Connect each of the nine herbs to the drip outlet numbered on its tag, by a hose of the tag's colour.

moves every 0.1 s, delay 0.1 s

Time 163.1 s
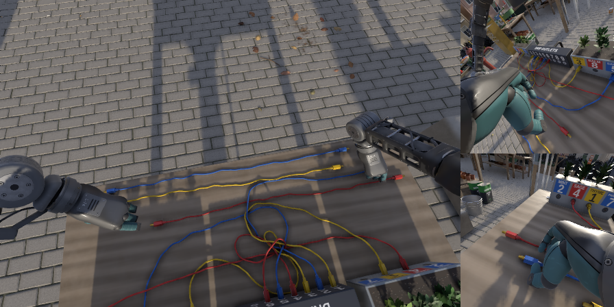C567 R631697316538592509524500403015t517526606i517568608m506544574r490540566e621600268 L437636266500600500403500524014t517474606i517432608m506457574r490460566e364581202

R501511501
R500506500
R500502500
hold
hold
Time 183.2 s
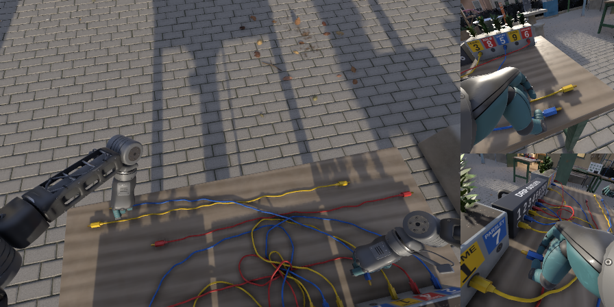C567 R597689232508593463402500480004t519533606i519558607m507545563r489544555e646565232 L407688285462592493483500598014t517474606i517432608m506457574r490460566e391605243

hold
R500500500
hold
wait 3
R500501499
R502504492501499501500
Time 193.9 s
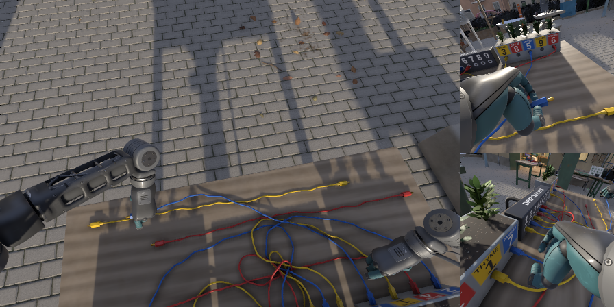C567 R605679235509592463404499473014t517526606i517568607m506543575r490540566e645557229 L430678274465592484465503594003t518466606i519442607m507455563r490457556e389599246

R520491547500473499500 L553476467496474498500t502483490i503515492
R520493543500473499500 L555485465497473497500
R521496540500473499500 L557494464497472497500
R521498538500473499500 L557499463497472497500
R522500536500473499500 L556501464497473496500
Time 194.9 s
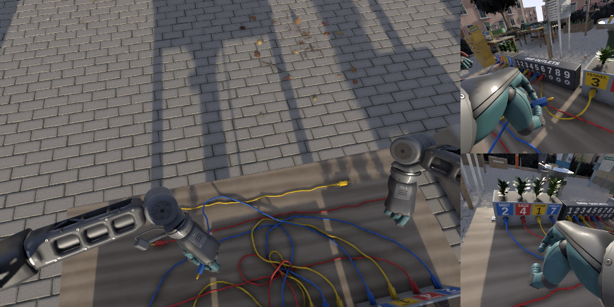C567 R628676277536592487467500406014t517526606i517568607m506543575r490540566e642580242 L483669240501591459407516533002t518466606i518442607m507455563r490457556e384607233

R525522520501473499500 L527514481500487498500
R525524518501472499500 L524513483500488498500
R526524518501472500500 L523513484500488498500t502487492i502512494
R521519514500478500500 L523513485500489498500t502490494i502509496
R511510507500488500500 L523514485500489498500t501493496i501506498m500500499
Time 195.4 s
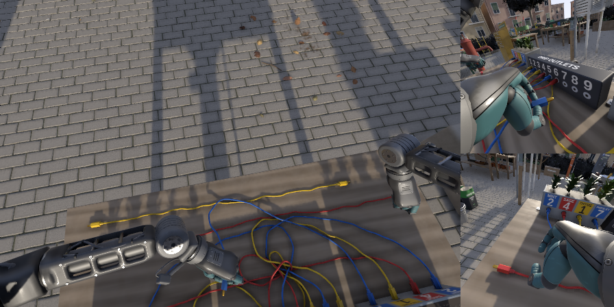C567 R641686288538592506515500401014t517526606i517568607m506543575r490540566e639588246 L498675230514591460403520511002t518466606i518442607m507455563r490457556e386614228

R503504501 L523514485501489498500
R500501499 L522513484501489499500i501508497
L523513484500489499500i501507497m500500501
L523513485500489498500
L520515485500490498500
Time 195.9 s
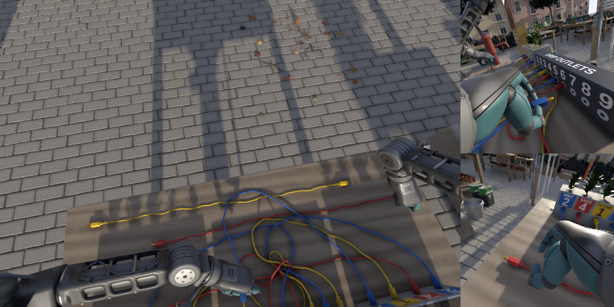C567 R644688290537592510525500403014t517526606i517568607m506543575r490540566e639589246 L510682223524590464403522492003t518466606i518441608m507455562r490457556e390622223

L515518483500493499500
L509516486500496500500
L504509493
hold
hold
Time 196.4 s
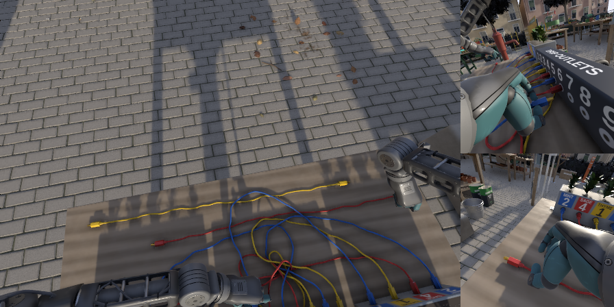C567 R644688290537592510525500403014t517526606i517568607m506543575r490540566e639588246 L517689216529590467405524481003t518466606i518441608m507455563r490457556e394629216

hold
hold
hold
L500500500
R501500500
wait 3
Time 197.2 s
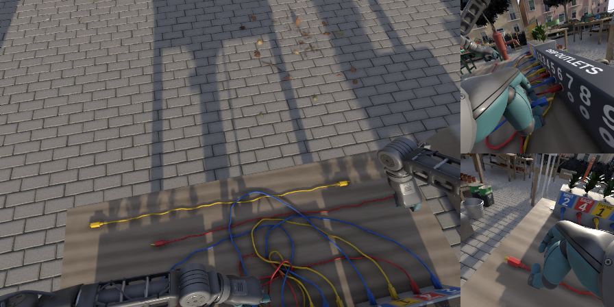C567 R644688290537592510525500403014t517526606i517568607m506543575r490540566e639588246 L517689216529590467405524482003t518466606i518441608m507455563r490457556e394629215

L501505492502498500500
L503510484504496500500
L504509479i502508496
L503504482502498501500
L502501489i501507497
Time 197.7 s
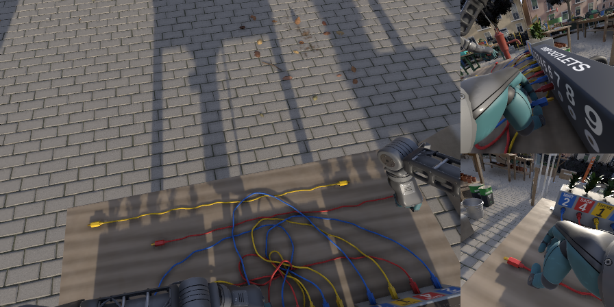C567 R644688290537592509525500403014t517526606i517568607m506543575r490540566e639588246 L518692210530591471405525479003t518466606i519441608m507455563r490457556e394631209

L502500491
L502500491
L502500492499501499500
L501500494
Lt502491495i502509495
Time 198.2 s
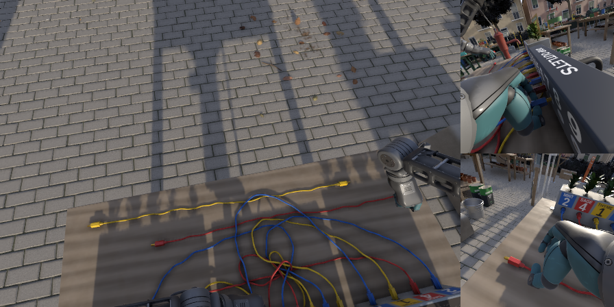C567 R644688290537592510525500403014t517526606i517568607m506543575r490540566e639588246 L519693206530591471405525479003t517466606i518441608m507455563r490457556e395633204

Lt502490494i502511494
Lt502488493i502512493
Lt502484490i503516491
L500501493499497500500t504476484i505522485
L500502490498494500500i505523485
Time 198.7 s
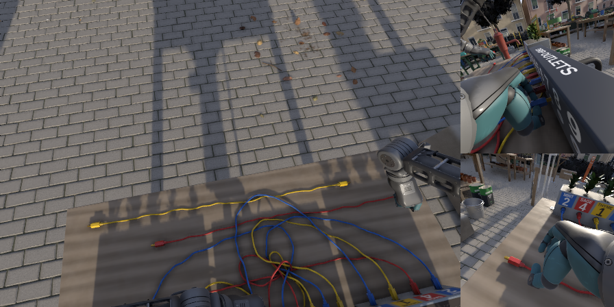C567 R644688290537592510525500403014t517526606i517568607m506543575r490540566e639588246 L519693206530591471405525479002t517466605i519442607m507455563r490457556e395633204

L500502487497494500500t504475483i505524484
L500501486497496500500
L500502484497495500500
L500502480496494500500
L500501479
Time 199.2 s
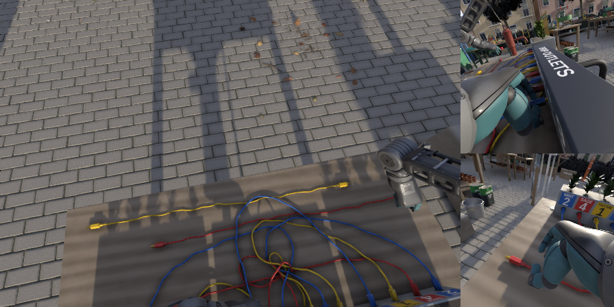C566 R644688291537592510525500403014t517526606i517568607m506543575r490540566e639589246 L518693204533590472408524468001t515464604i518441607m507455563r490457556e394633196

L500500480498498500500t506477485i506525481
L500501481498499500500
L500503480
L500504480498500500500
L501504480
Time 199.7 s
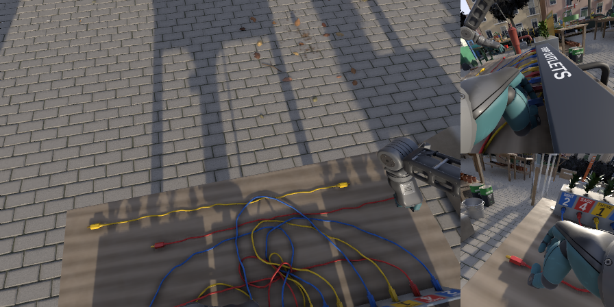C566 R644688291537592510525500403014t517526606i517568607m506543575r490540566e639589245 L518693202535589472410524464000t512462603i518440608m507455563r490457556e394633191

L501502480498500500500
L502500480
Lt509479487i506526482
hold
hold
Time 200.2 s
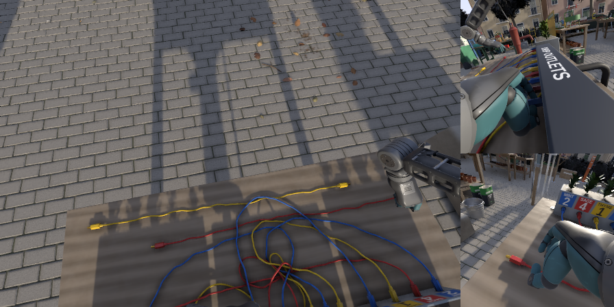C566 R644688291537592510525500403014t517526606i517568607m506543575r490540566e639589245 L519693202536589471410524463000t511462603i518440607m507455563r490457556e394633190

hold
L499502478498499501500
L498503476497498501500
L498504476
L497505480
L499505480
L500505481
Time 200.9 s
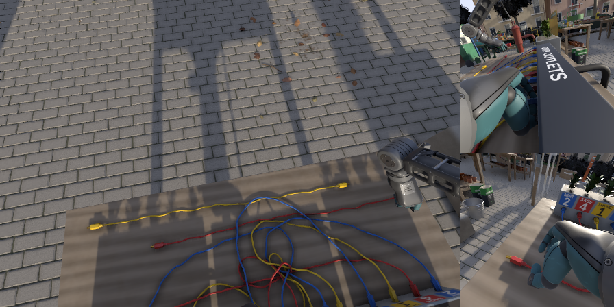C566 R644688291537592510525500403014t517526606i517568607m506543575r490540566e639589245 L519694201536589471411523460000t511460602i518439608m507455563r490457556e394633187

L500503481
L500502481
hold
L500502481
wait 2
R511509499500503500500 L499501494500500500500
R521517503500505499500 L498500505
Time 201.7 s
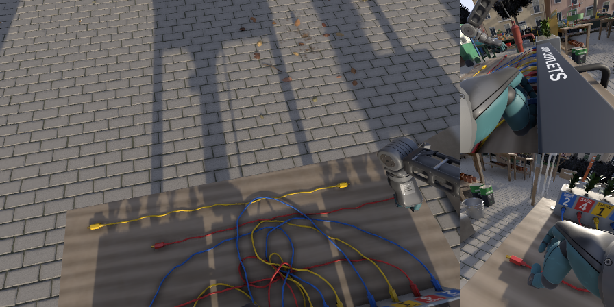C566 R644688291537592510525500403014t517526606i517568607m506543575r490540566e639589245 L519694201536589471411523460000t511460602i518439608m507455563r490457556e394633187

R524521504500505499500 L498500506
R519521504500504500500 L498501505501500500500
R512519503 Lt508479486i506527481
R506517502
R501512502
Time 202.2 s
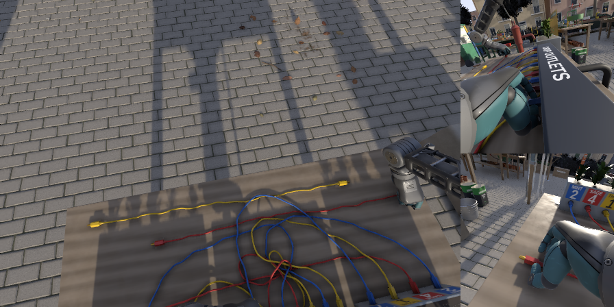C567 R654697293538592507518500402014t517526606i517568607m506543575r490540566e635595249 L519693202536589471411523460000t513462603i519440608m507455563r490457556e394633190

R500508501
R499505501
hold
Rt501500501m501500500
hold
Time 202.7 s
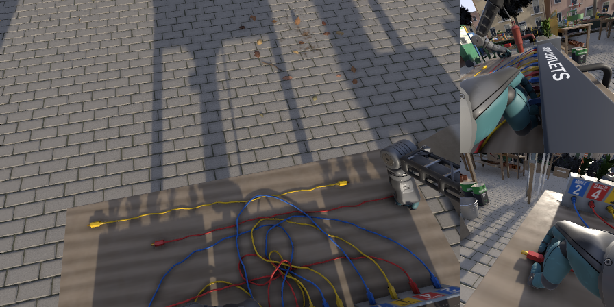C567 R654701293539592507518500402014t517526606i517568607m506543575r490540566e634598250 L519693202536589471411523460000t513462604i519440608m507455563r490457556e394633190

Rt501504501i501496501 Lt506483490i504522486
R500501500 L499500503t502494497i501508496
R500500500t500504500i500495500 L498500502t500501500i500499500
Ri500495500 L498500501t500503501i500497500
Ri500495500 L499501501t500505501i499496499
Rt500502500i501495500 Lt502510503i499493499m500501505r500502504
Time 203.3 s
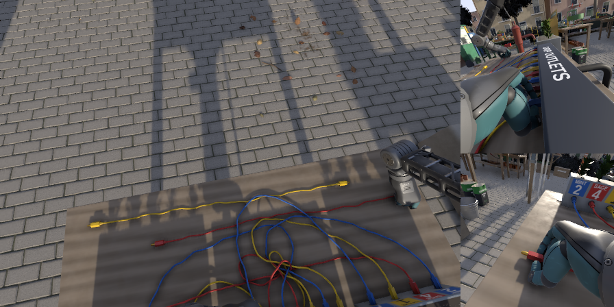C567 R654701293539592507518500402007t518531606i518562608m507543575r490540566e634598250 L518693203536589471411523460002t513464604i518438609m507455563r490457556e394633190

Rt500501499i500497499m499500499 L500500500t503508503i498493499m500501506r500501505
Rt501508496i502492495m500500497r500500498 Lt503505501i498493500m500500506r500501506
Rt502515492i503487491r500500497 Lm500500506r500501506
Rt501512494i502489494m500500497r500500497 Lt501500499i499496500m500501505
Rt501509496i500493498m500500497r500500497 Lt501500500r500501503
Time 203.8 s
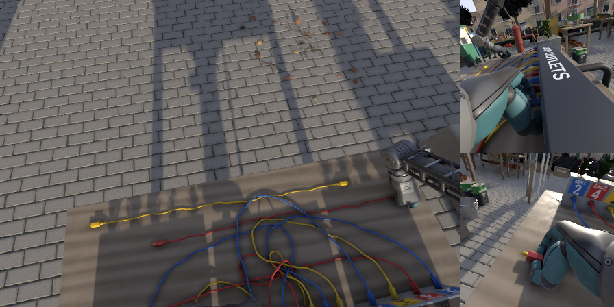C567 R654701293538592507518500402003t518533606i520558606m507543572r490540564e634598250 L518693202536589471411523460015t516474606i517432607m507456571r490459563e394633190

Rt501507497i499494499m500500497r500500497
Ri500494498m500500497r500500497 Lm500500501
R499494500m500500497r500501497 L499497502i499500501
R496483499500501500500 L496489505m499499501
R488469494501505500500t501507496i501493497m500500497r500501497 L490479510500502500500i500502501
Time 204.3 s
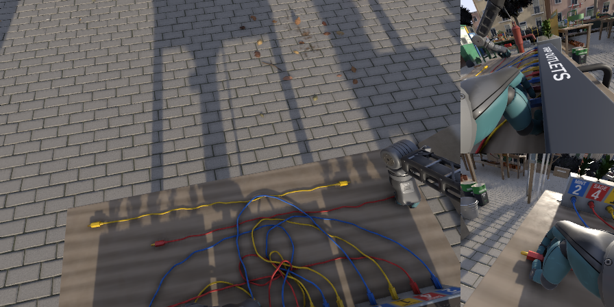C567 R654700293539592507518500402003t518533606i518558607m506543567r490541559e634597250 L518693203536589471411523460016t517474606i517429607m507457574r490460566e394633190

R475459485503511500500 L484472515500505500500i500503500
R466454478504516500500t501508496i501492497m500501498r500501498 L478473520500511502500
R463452476504518500500t501510494i502491496m500501498 L474478524499519503500m501500500e484479545
R462452475503519500500t501513493i502488494r500501499 L471483527499524503500
R460453474504519501500t502515492i503487493m500501499 L470485528499527503500
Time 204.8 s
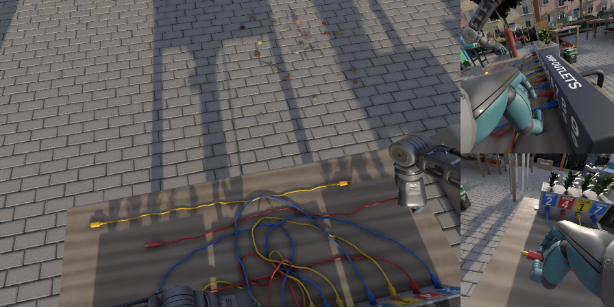C567 R642680285540592504499505400003t518533606i518558607m507544564r490542556e642582243 L509681211529590467406521473015t517474606i517432608m506456574r490460566e386625203

R455459473504519501500t502516490i503485492 L469488528500528503500
R448468474504520500500t502517489i503485491 L470490527500528503500
R442481475503519499500t502517490 L470492527500528503500
R437494477503517499500 L469495527501528503500
R435502478503516500500 L469498527501527503500
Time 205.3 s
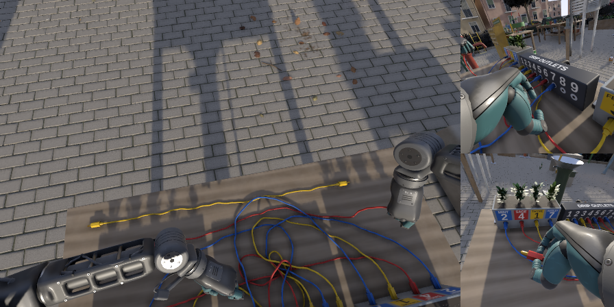C567 R618662272541591498467513407003t518534606i519558607m506545563r490543556e645569237 L493676224506591459403515520014t517474606i517432608m507456574r490460566e385616224

R434506478502516500500 L470500527501527503500
R435507479502516499500 L470501527501527503500
R435507479503515499500t502515491i502486492 L470503527502528503500
R435506479503515499500t502513492i501487493 L469507526503528503500
R435506478503515499500t502509495i501492496m500500499r500501499e486534519 L469512525503527502500e513492523
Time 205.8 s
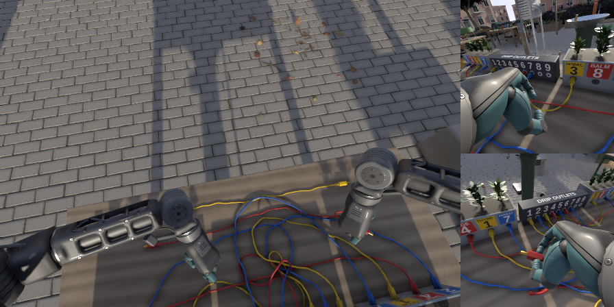C567 R584664261542590491443519420003t518534606i519558607m506545563r490543556e642580242 L476675238482592464423510563014t517474606i517432608m507456574r490460566e391612237

R438507479503515499500t501507496i498494497 L469517525503527502500e513490523
R443508480503514499500t502508496i496492497 L469520525503527502500e514490522
R450509479502513499500t502509495i501490496r500500501 L469522525503527502500
R457510479501512499500t501511493i502489494m500500501 L469523524504527501500
R464510480501511499500i502489494 L474519520503523501500
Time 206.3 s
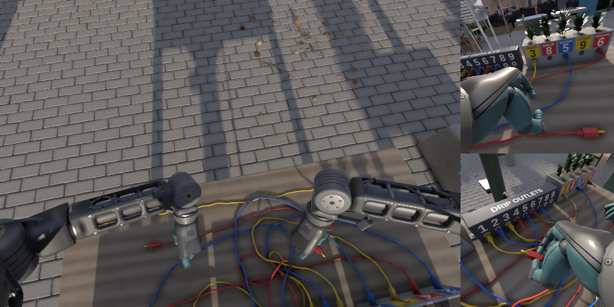C567 R554668250542590485426524437003t519534606i518559608m507545562r490544555e633599251 L460684252465592482461503592014t517474606i517432608m507456574r490460566e398608247

R470510481501509499500t501507496i501493497 L486510511502513501500
R474510482501508499500
R476510482501507499500
R477510483501507499500
R477510483501508499500
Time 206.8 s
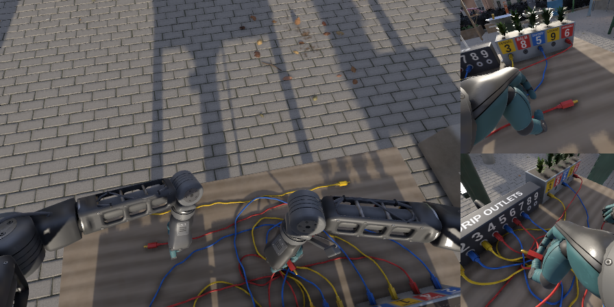C567 R538673240542589480418527450003t519534606i518559608m506545563r490544556e625611253 L453688258461592492481500598014t517474606i517432608m507456574r490460566e400608249

R477510483501508499500
R478510483501507499500 L500500500
R478511483501507499500
R478511483501507499500
R477510483501507499500
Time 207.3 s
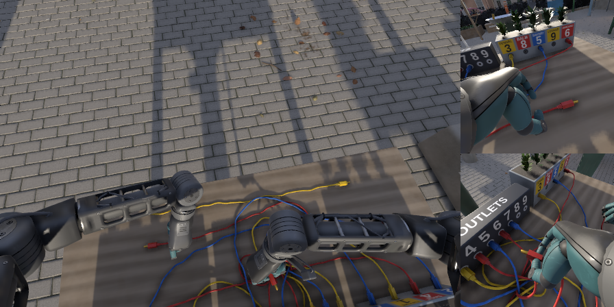C567 R527678231541588476413530461003t519534606i518559608m506545563r490544556e617621252 L453688258461592492481500598014t517474606i517432608m507456574r490460566e400608249

R477510483501507499500
R477510483501508499500
R478510483501508499500
R478510483501507499500
R477510483501507499500
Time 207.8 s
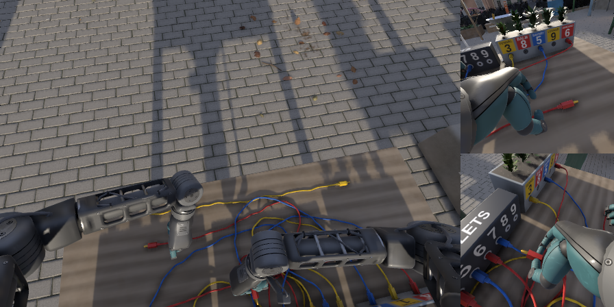C567 R515683222540587472409533474003t519534606i518559608m506545563r490544556e607631249 L453688258461592492481500598014t517474606i517432608m507456574r490460566e400608249

R480512482501506499500
R486516482500505499500
R494516485500503500500
R498509492
Rt499507496
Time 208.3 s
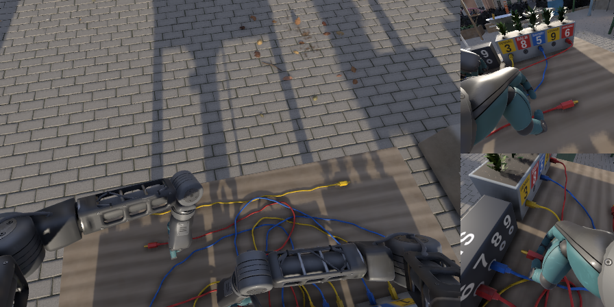C567 R507690213539587469408535482003t519534606i518559608m506545563r490544556e600638243 L453688258461592492481500598014t517474606i517432608m507456574r490460566e400608249

hold
hold
hold
R502503490499498500500
R503506481498497500500
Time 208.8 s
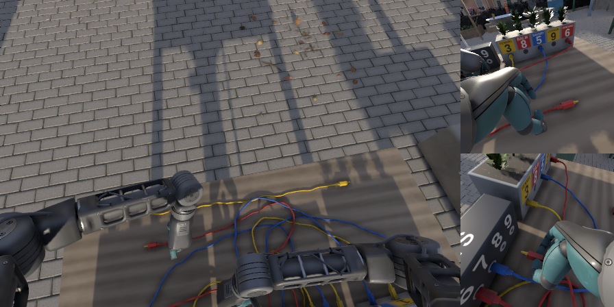C567 R507691213538587469408534483003t518534606i518559608m506545563r490544556e600638243 L453688258461592492481500598014t517474606i517432608m507456574r490460566e400608249

R504506477498497500500
R504503482
R503501486
R502501490
R501500491499500500500
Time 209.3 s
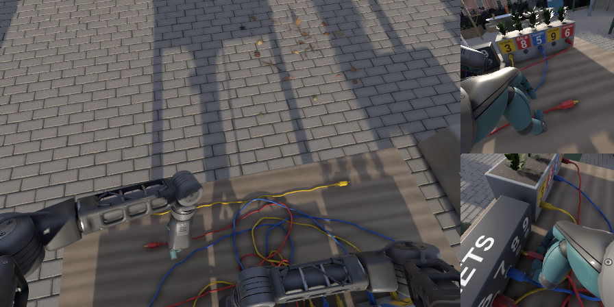C567 R508693204539586469408534479003t518534606i518559608m506545563r490544556e600639239 L453688258461592492481500598014t517474606i517432608m507456574r490460566e400608249

R502500492
hold
Rt502508496i502490495
R501500496t502510495i502489494
Rt502512494i502487493
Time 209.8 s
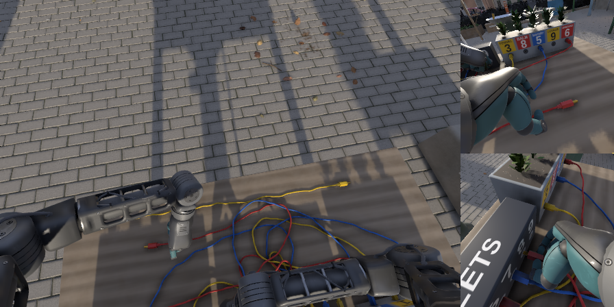C567 R509693202539586468408534479003t518534606i518559608m506545563r490544556e601639238 L453688258461592492481500598014t517474606i517432608m507456574r490460566e400608249

R502500496t502516491i503484490r500499500
R503500493500502500500t504524485i506478484
R505500491501505500500t504524484i505477484
R506500489501505500500t504526483i505476483
R505499487500504500500i506476483
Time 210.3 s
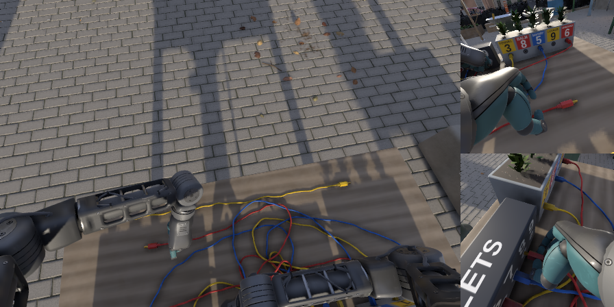C567 R509693201538587467408534482002t518535605i518558607m506545563r490543556e602639236 L453688258461592493481500598014t517474606i517432608m507456574r490460566e400608249

R506499485500505500500t504525484
R508499481500506500500
R509500481
R508500481499501499500
R508499482498500499500
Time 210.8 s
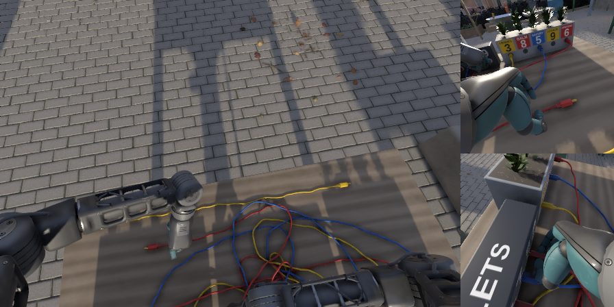C566 R510693199534588466406534492001t515537604i518559608m506545563r490543556e606638232 L453688258461592493481500598014t517474606i517432608m507456574r490460566e400608249

R507498482498500499500
R507498481498500500500
R505498481t507522486i506473481
R505500480
R506501480498499500500
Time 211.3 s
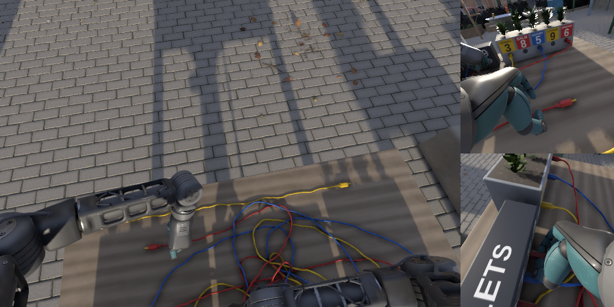C566 R511692198534588466406534495000t513538604i518560608m506545563r490543556e607637231 L453688258461592493481500598014t517474606i517432608m507456574r490460566e400608249

hold
hold
R506500484499499499500
hold
hold
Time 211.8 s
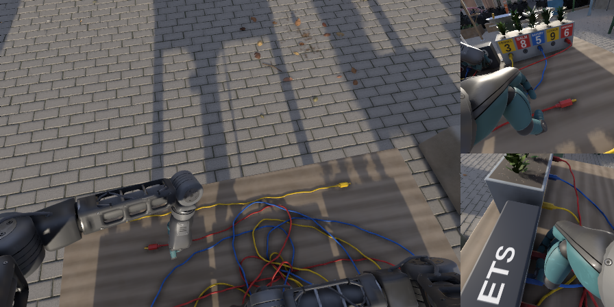C566 R511693197533588465406534495000t512538604i518560608m506545563r490543556e607637231 L453688258461592493481500598014t517474606i517432608m507456574r490460566e400608249

R502500496499499500500 L487507493500502499500
R499500505500500500500 L473513490500504499500
R499500506 L465517487499504500500
L470518490500504500500
Rt506519487i505477484m500500499r500501499 L479519495500503500500
